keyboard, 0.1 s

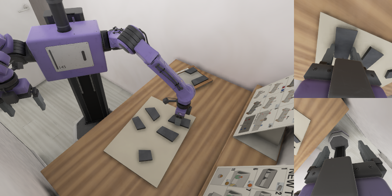R -435 490 396, 0 100 0, -95 0 -30, 94. L 189 757 547, 0 100 0, -38 0 -92, 52. Base. Camera 1564, 1 73 68, 100 -2 0

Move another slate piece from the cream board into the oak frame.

L> r10 x10
